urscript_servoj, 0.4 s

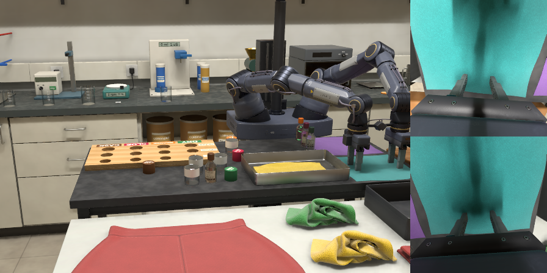R joints -21 86 24 27 -43 81 -51, 623 94 13, 0 0 -100, 100 -2 0, 51. L joints 9 59 9 59 -31 64 -81, 625 253 13, 0 -1 -100, -100 3 0, 51. Torso joints 534. Base. Camera 2007 -649 550, -95 14 -28, 14 99 -1
servoj([-0.3707, 1.5065, 0.4266, 0.4696, -0.7540, 1.4054, -0.8972]) # right
rq_move(137) # right
servoj([0.1538, 1.0273, 0.1591, 1.0372, -0.5406, 1.1144, -1.4207]) # left
rq_move(137) # left
set_torso([0.534])
set_base([0.000, 0.000, 0.0000])

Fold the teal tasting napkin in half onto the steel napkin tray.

servoj([-0.3717, 1.5108, 0.4261, 0.4657, -0.7537, 1.4078, -0.8973]) # right
rq_move(142) # right
servoj([0.1548, 1.0307, 0.1591, 1.0356, -0.5403, 1.1134, -1.4213]) # left
rq_move(142) # left
set_base([0.000, 0.000, -0.0002])
